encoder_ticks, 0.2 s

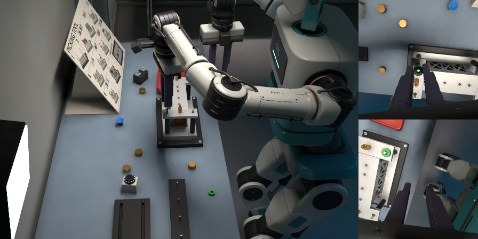R joints 115 30 -87 121 117 -92 -9, 309 -79 186, 0 0 -100, -98 -20 0, 32. L joints 106 19 -89 84 104 -98 -96, 475 59 171, 0 1 -100, 31 -95 -1, 18. Torso joints 330. Base. Camera 453 1086 981, -1 -76 -65, -100 0 2
3359,2388,1062,3423,3378,998,1942,32,3254,2260,1032,3005,3235,936,959,18,330,0,0,2048

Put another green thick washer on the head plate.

3359,2389,1062,3423,3378,998,1942,32,3252,2262,1034,3005,3236,938,957,0,330,0,0,2048
